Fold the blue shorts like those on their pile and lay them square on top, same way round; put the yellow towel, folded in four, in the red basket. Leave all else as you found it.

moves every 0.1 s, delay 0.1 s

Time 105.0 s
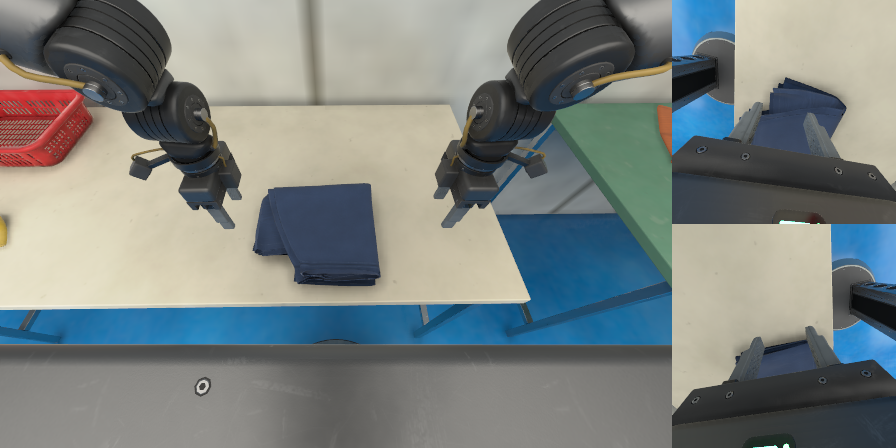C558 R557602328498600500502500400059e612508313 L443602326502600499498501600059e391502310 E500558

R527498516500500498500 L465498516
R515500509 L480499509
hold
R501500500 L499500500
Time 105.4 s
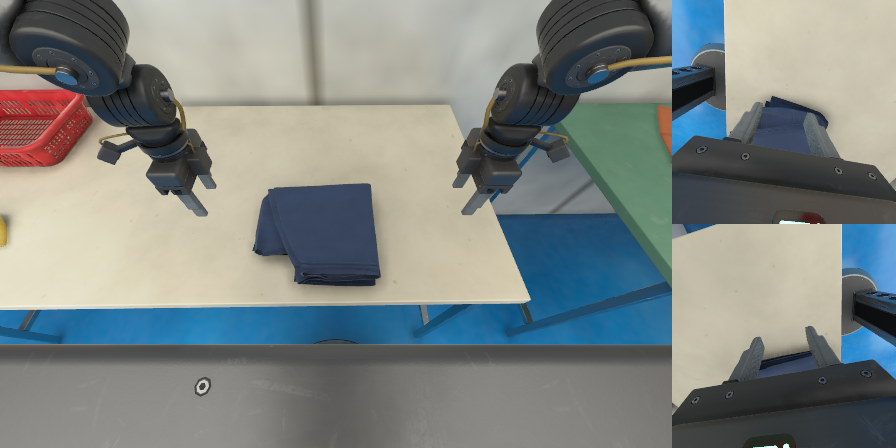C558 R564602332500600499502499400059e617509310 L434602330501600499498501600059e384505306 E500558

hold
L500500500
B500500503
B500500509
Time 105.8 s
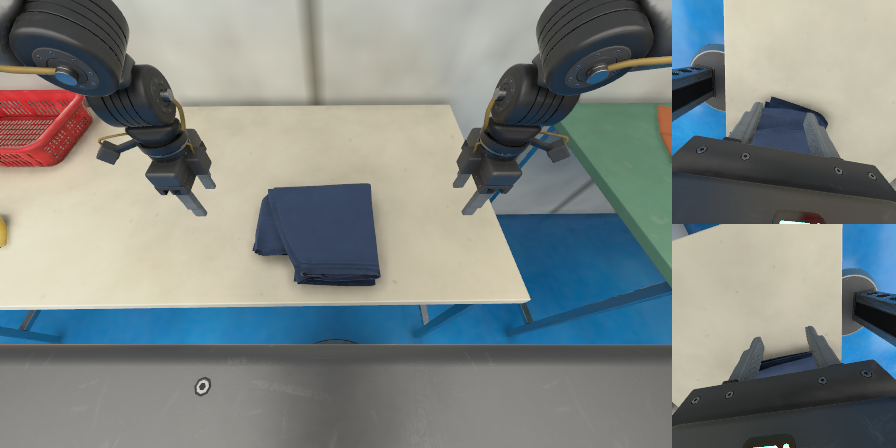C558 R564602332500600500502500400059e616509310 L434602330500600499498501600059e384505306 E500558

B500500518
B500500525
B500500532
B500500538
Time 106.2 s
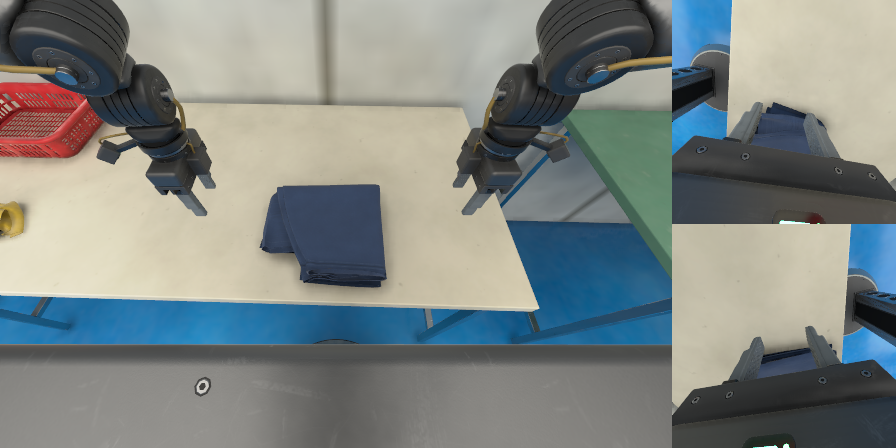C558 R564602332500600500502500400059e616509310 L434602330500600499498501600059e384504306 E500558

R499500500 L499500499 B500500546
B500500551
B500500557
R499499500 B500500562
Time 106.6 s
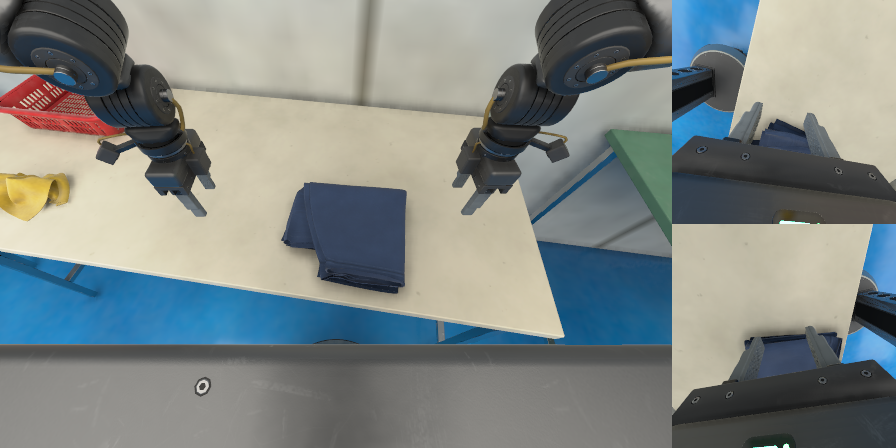C558 R564602332500600500502500400059e616509310 L434602330500600499498501600059e384505306 E500558

B500500568
B500500571
L499500499 B500500576
R499500500 B500500579
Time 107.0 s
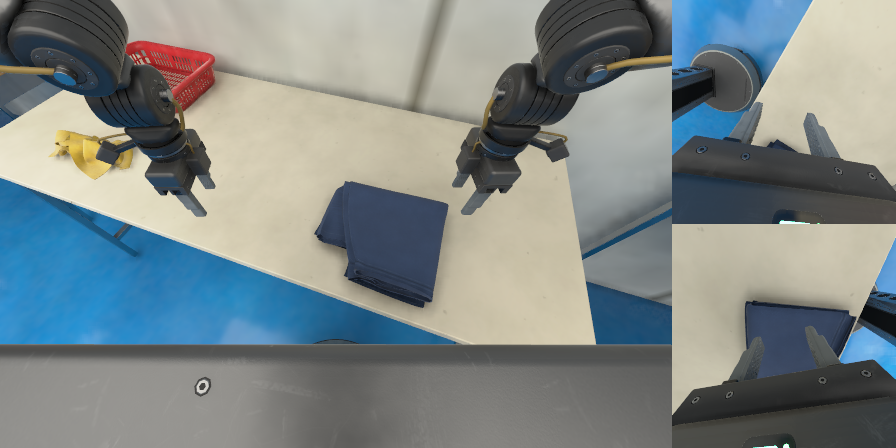C558 R564602332500600499502499400059e616509310 L434602330500600499498501600059e384505306 E500558

B500500584
B500500585
B500500588
B500500588
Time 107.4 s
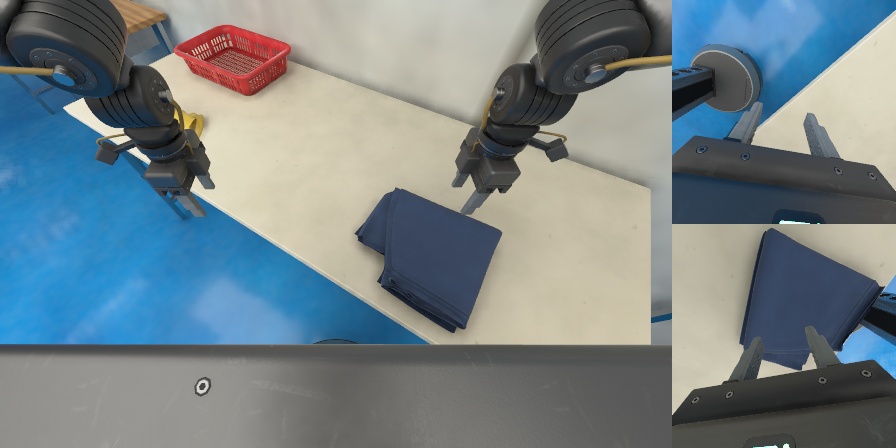C558 R563602332500600499502499400059e616509310 L433602330500600499498501600059e384505306 E500558

B500500590
B500500590
B500500588
B500500587
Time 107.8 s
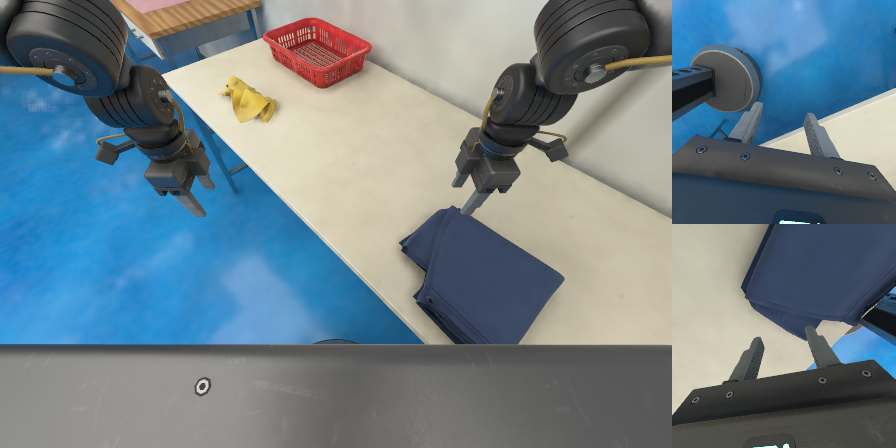C558 R564602332500600499502499400059e616509310 L434602330501600499498501600059e384505306 E500558

B500500587
B500500585
B500500582
B500500577
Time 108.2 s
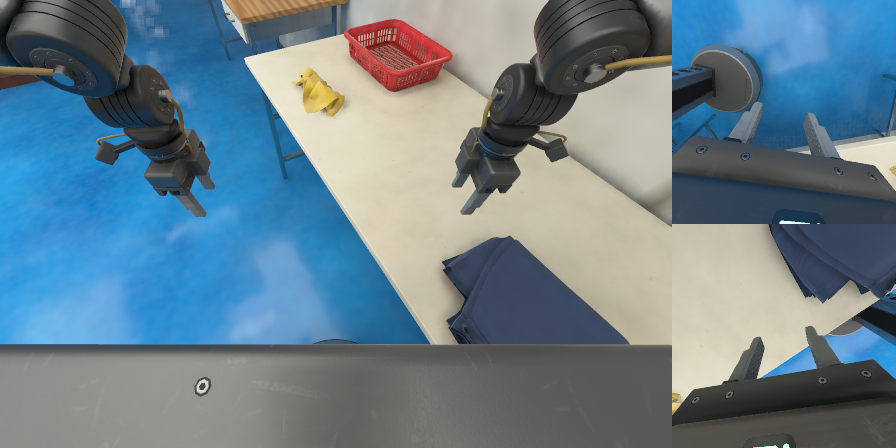C558 R564602332500600499502499400059e616509311 L434602330501600499498501600059e384505306 E500558

B500500574
B500500569
B500500565
B500500560
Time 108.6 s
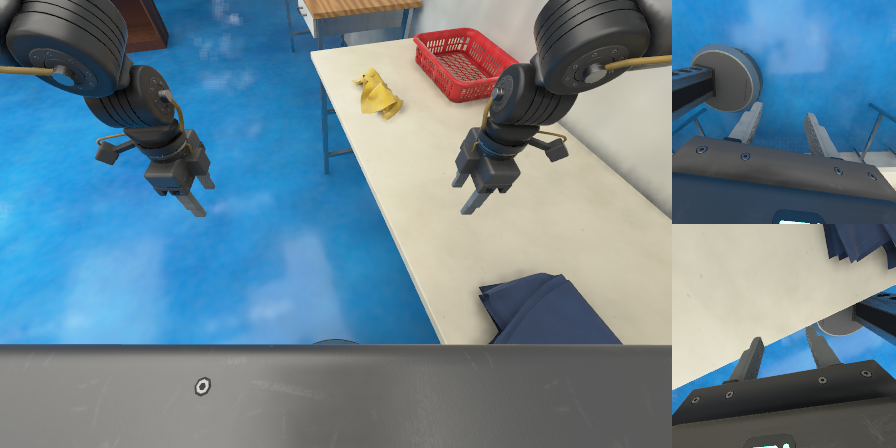C558 R563602332500600499502499400059e616509311 L433602330500600499498501600059e384505306 E500558

B500500553
R501500499 L501500500 B500500547
B500500541
B500500534
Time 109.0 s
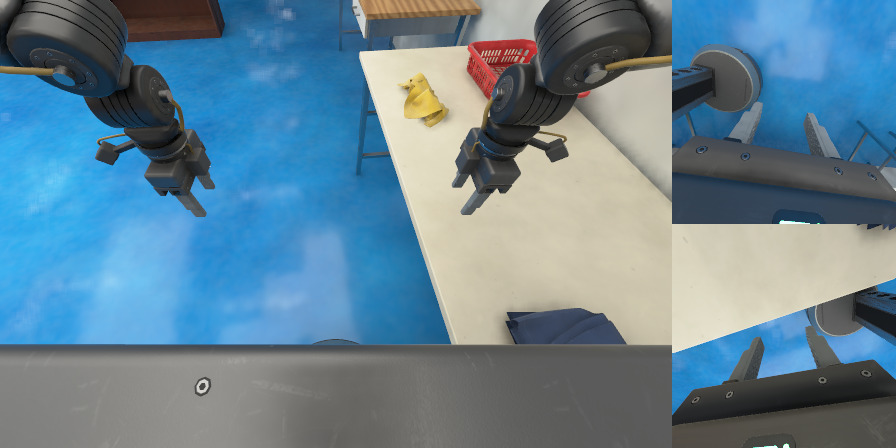C558 R564602332500600499502499400059e616509311 L434602330501600499498501600059e384505306 E500558

R501500500 L501499501 B500500527
B500500520
B500500513
R502500499 L501500500
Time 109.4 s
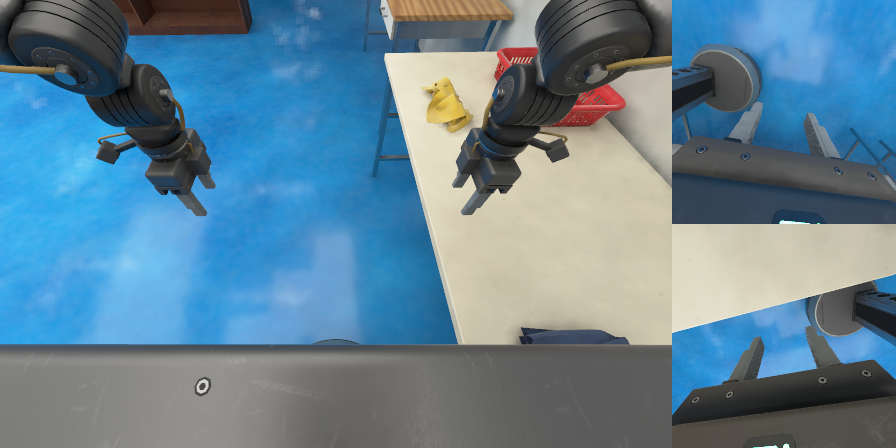C558 R564602332500600500502500400059e616509310 L434602330501600499498501600059e384505306 E500558

B503500501
B507500500
R500500501 B514500500
B520500500
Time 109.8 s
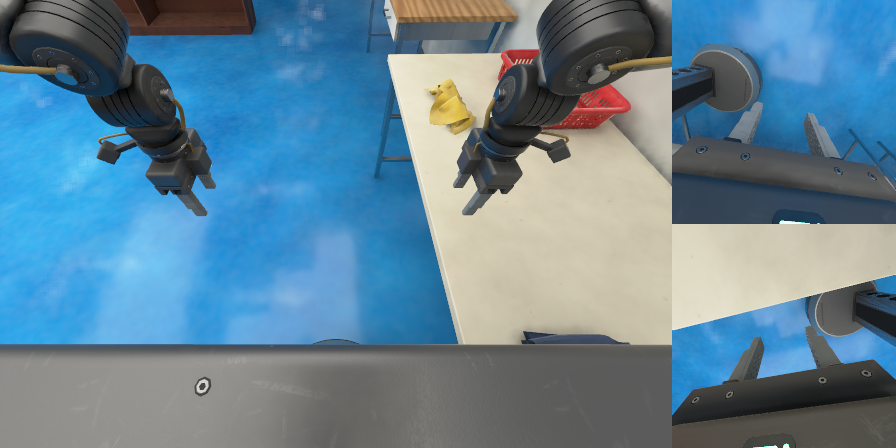C558 R564602332500600500502500400059e616509311 L434602331500600500498500600059e384505307 E500558

B527500499
B532500500
B538500500
B543500500
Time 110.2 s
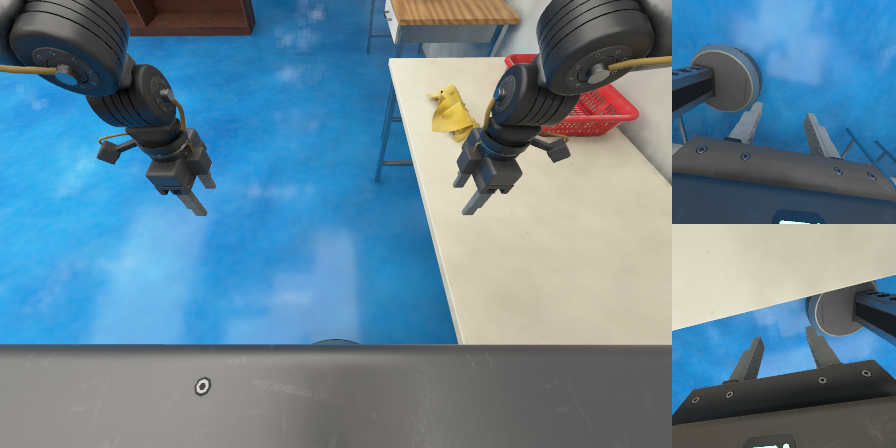C558 R564602332500600500502500400059e616509311 L434602330500600500498500600059e384505307 E500558

B548500500
B552500500
B558500500
B562500500
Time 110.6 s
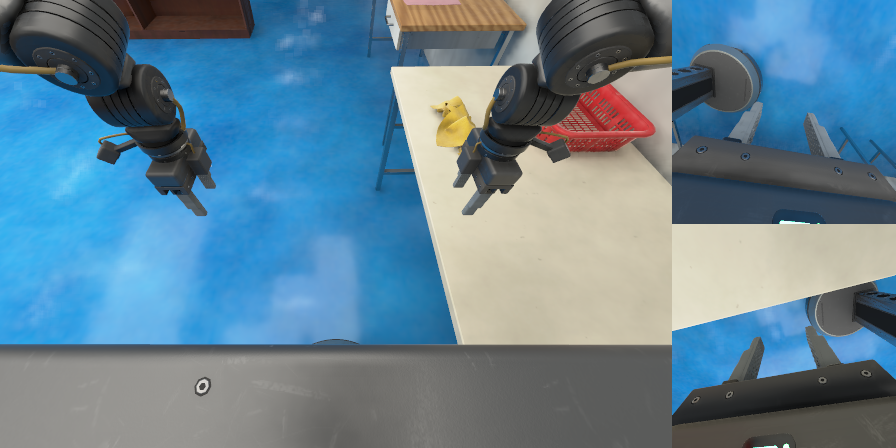C558 R564602332500600500502500400059e617509311 L434602330500600500498500600059e384505307 E500558

B565500500
B569500500
B572500500
B575500500
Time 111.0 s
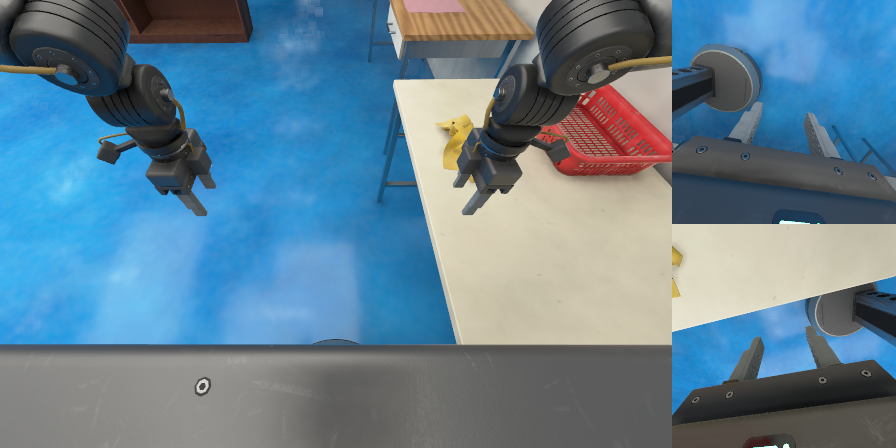C558 R564602332500600500502500400059e616509311 L434602330500600500498500600059e384505307 E500558

B575500500
B577500500
B577500500
B578500500
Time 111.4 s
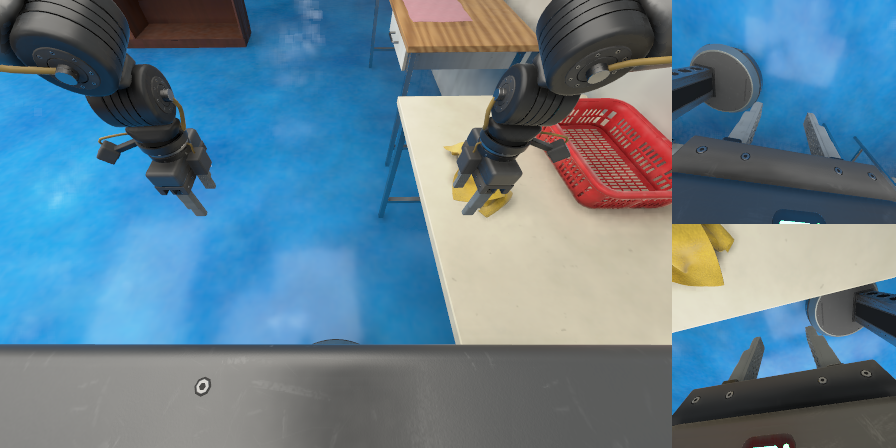C558 R564602332500600500502500400059e616509310 L434602330500600499498501600059e384505306 E500558

B578500500
B577500500
B577500500
B575500500
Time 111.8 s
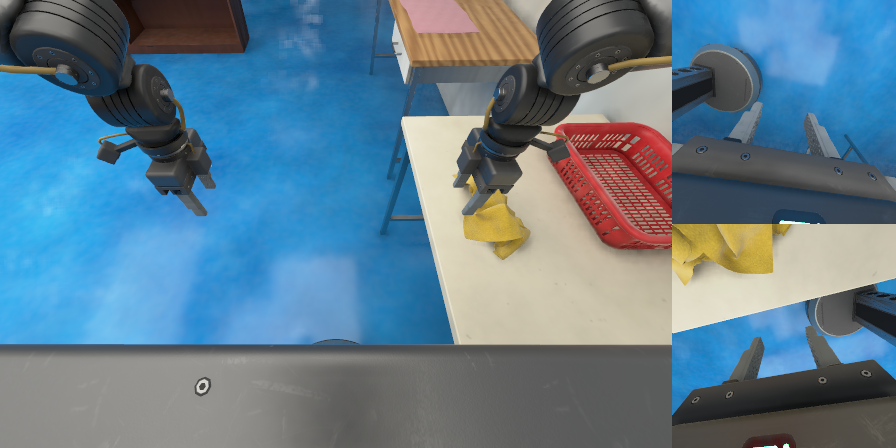C558 R564602332500600499502499400059e616509310 L434602330500600499498501600059e384505306 E500558

B573500500
B570500500
B567500500
B563500500
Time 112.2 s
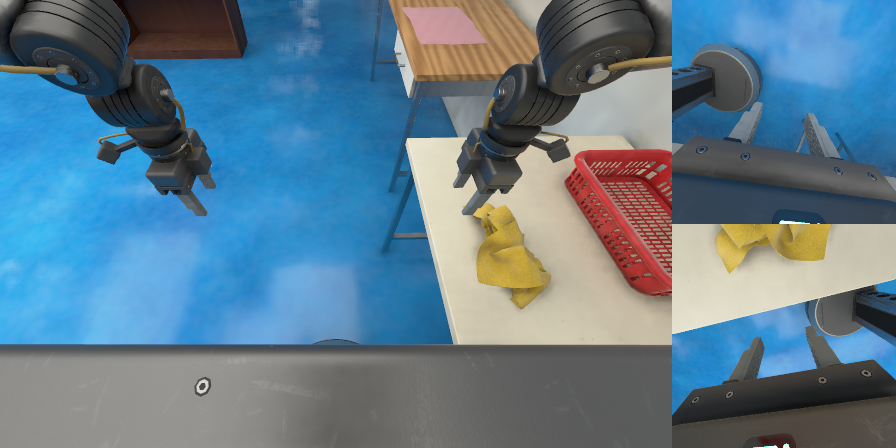C558 R564602332500600499502499400059e616509310 L434602330500600499498501600059e384505306 E500558

B558500500
B554500500
B550500500
B545500500
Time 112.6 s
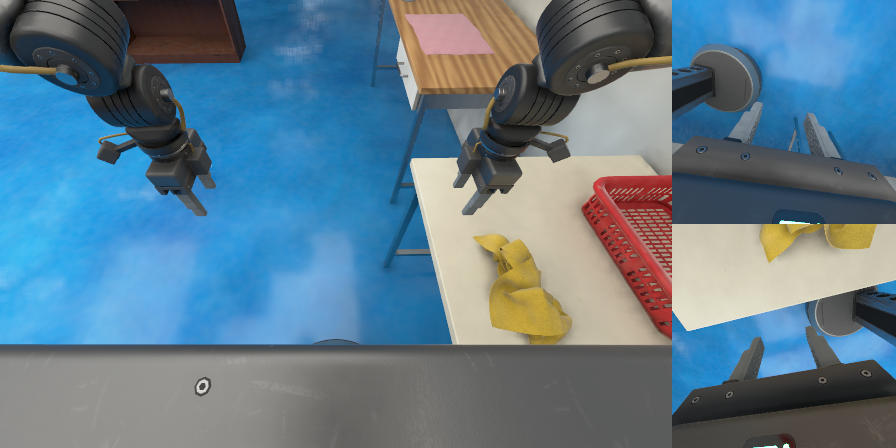C558 R564602332500600499502499400059e616509310 L434602330500600499498501600059e384505306 E500558

B540500500
B535500500
B529500500
B523500500
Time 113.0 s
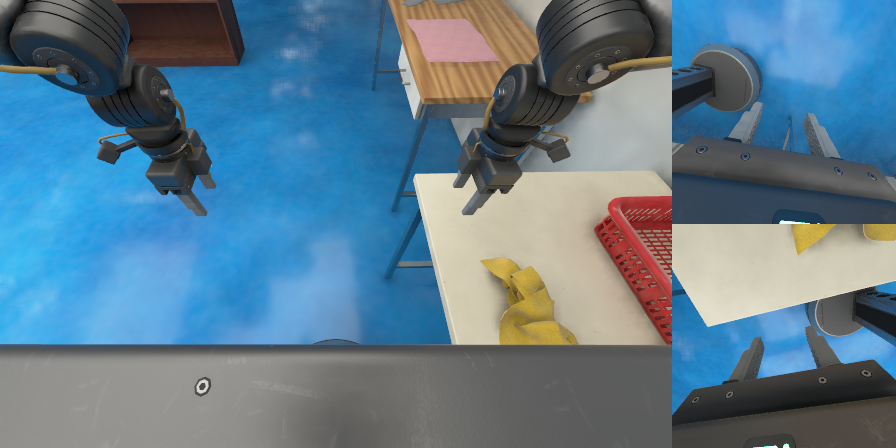C558 R564602332500600499502499400059e616509310 L434602330500600499498501600059e384505306 E500558

B516500500
B510500500
B505500499
B501500495
